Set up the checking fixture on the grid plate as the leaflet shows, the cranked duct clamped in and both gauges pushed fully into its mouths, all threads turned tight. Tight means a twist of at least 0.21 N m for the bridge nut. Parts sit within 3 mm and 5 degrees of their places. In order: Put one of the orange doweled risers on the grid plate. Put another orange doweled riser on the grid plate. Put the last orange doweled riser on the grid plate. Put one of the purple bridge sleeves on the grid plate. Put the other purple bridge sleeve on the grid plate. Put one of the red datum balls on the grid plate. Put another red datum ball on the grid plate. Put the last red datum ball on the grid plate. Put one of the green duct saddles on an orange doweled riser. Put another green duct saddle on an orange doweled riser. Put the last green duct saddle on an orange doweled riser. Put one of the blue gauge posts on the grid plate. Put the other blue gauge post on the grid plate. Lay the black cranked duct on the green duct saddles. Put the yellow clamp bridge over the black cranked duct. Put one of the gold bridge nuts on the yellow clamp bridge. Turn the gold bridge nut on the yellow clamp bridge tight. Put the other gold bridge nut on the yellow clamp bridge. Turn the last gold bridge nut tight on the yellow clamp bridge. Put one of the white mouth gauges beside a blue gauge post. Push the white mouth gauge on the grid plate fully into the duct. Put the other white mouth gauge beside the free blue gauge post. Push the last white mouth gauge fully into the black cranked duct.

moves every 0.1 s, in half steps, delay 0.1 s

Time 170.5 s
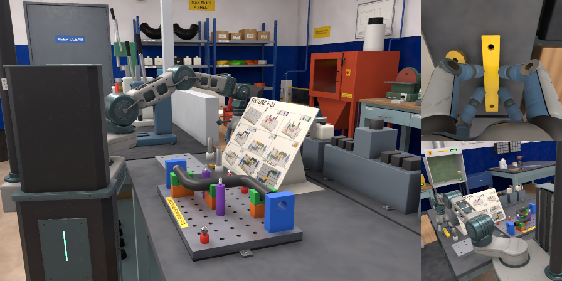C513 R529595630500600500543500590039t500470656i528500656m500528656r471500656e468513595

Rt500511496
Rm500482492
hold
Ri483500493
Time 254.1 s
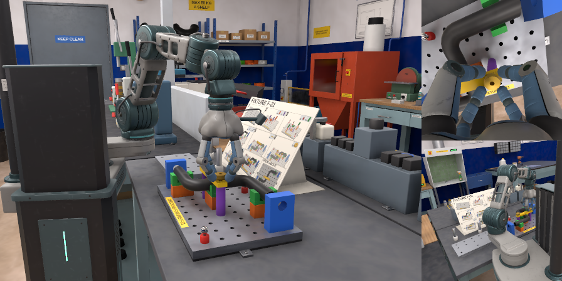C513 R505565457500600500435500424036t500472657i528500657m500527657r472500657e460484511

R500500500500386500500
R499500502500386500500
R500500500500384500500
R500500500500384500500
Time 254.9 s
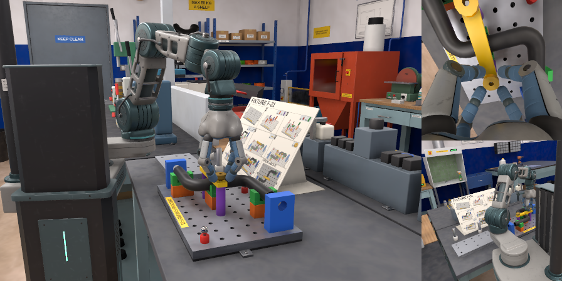C513 R505565457500600500582500443036t500472657i528500657m500527657r472500657e459483510

R500498500500386500500
R500500500500386500500
R500500500500386500500
R500500500500386500500
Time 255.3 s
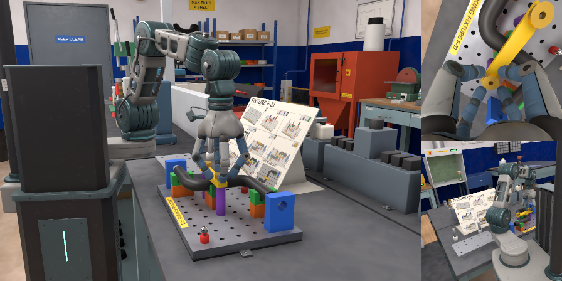C513 R505565457500600500597500523036t500472657i528500657m500527657r472500657e459482510

R500500500500386500500
R498500499500386500500
R499498502500386500500
R500500500500386500500
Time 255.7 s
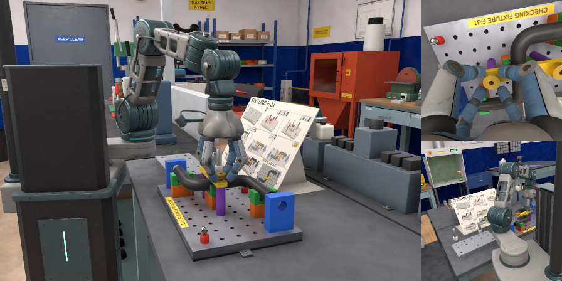C513 R505565457500600500549500587036t500472657i528500657m500527657r472500657e459481509

R500500500500386500500
R500500500500386500500
R500498500500392500500
R500500500500430500500
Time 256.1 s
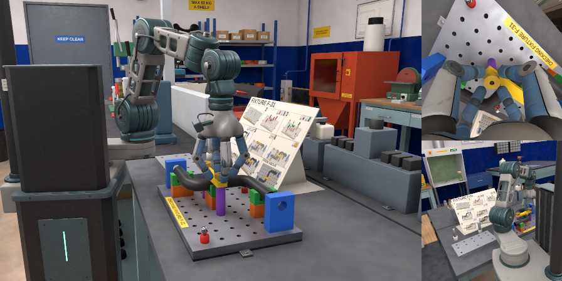C513 R505565457500600500469500595036t500472657i528500657m500527657r472500657e458480508

R500500500
hold
hold
Rt500509500i495500500m500491500r509500500
R500502500
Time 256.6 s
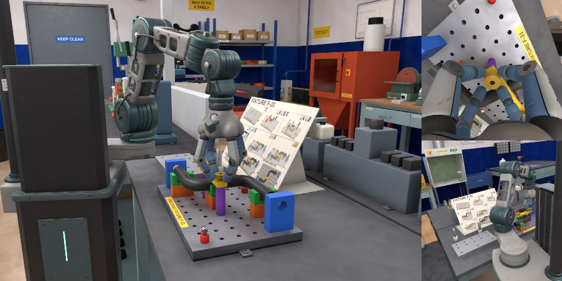C513 R505565457500600500450500587036t500472657i528500657m500527657r472500657e458480508

Rt500504500i495500500m500496500r504500500
R499502502500508500500t500499500i498500500m500501500r504500500
R499502502500546500500t500505498i493500497m500493497r505500498
R500502500500588500500t500511495i486500493m500485493r513500493
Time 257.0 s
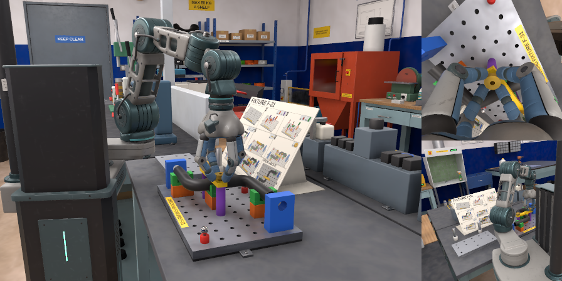C513 R505565457500600500452500588026t500477658i524500658m500523658r478500657e458480508

R500500500500610500500t500515493i480500490m500480490r518500490
R498498499500614500500m500482491
R499498502500614500500t500513494i482500491r516500492
R499498502500614500500
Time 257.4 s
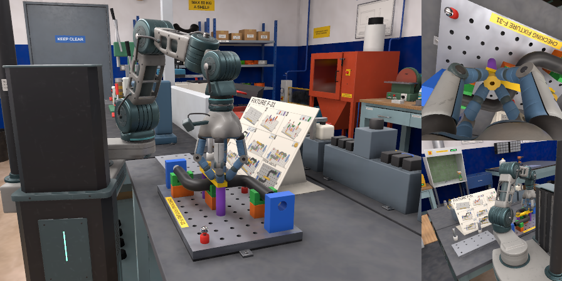C513 R505566457500600500521500598022t500479657i522500657m500520656r481500656e459481508

R499498502500614500500
R499498502500616500500
R499498504500616500500
R499498504500614500500
